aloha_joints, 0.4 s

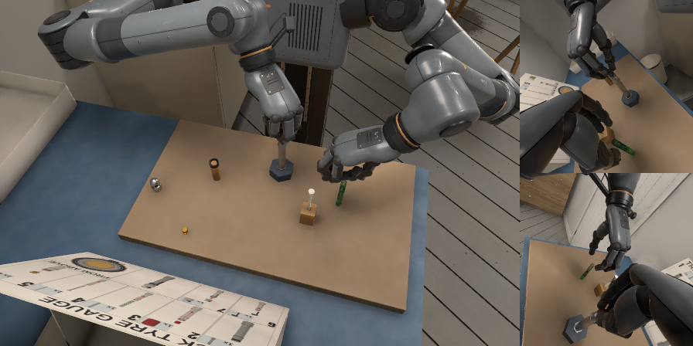R joints 73 48 -50 129 -112 80 -132, 359 60 162, 1 1 -100, 71 71 1, 3, tips 17 35 123, 24 54 124, 6 55 124, -13 41 58. L joints 12 58 7 137 99 -92 -24, 407 195 135, 0 -2 -100, -18 98 -2, 36, tips 17 -21 124, 26 -73 125, 6 -73 125, -13 -40 67. Torso joints 567. Camera 851 171 726, -55 -18 -81, -28 96 -3
[0.202, 1.006, 0.124, 2.400, 1.721, -1.600, -0.427, 0.37, 0.017, -0.021, 0.124, 0.026, -0.073, 0.125, 0.006, -0.073, 0.125, -0.013, -0.040, 0.067, 1.270, 0.843, -0.877, 2.245, -1.951, 1.396, -2.311, 0.03, 0.017, 0.035, 0.123, 0.024, 0.054, 0.124, 0.006, 0.055, 0.124, -0.013, 0.041, 0.058, 0.567]

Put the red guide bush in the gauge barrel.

[0.190, 1.003, 0.118, 2.401, 1.709, -1.593, -0.437, 0.36, 0.017, -0.023, 0.123, 0.025, -0.070, 0.125, 0.006, -0.071, 0.125, -0.013, -0.040, 0.066, 1.269, 0.843, -0.878, 2.245, -1.953, 1.394, -2.311, 0.00, 0.017, 0.039, 0.122, 0.024, 0.051, 0.124, 0.006, 0.053, 0.123, -0.013, 0.041, 0.059, 0.567]
